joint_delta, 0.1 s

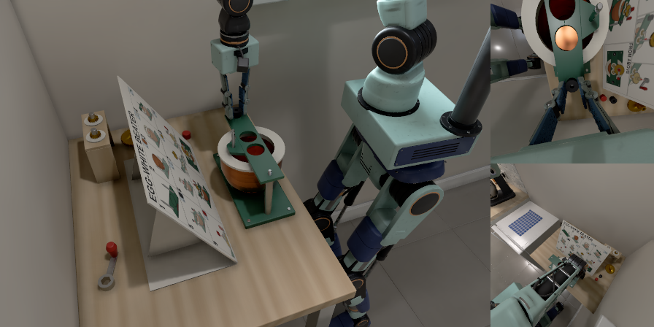R joints 59 20 52 123 -22 46 83, 401 -87 169, 0 0 -100, 97 26 0, 26. Torso joints 422. Base. Camera 574 720 758, -17 -70 -69, -97 24 0

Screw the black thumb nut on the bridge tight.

R446476436503541491726474 B500500500
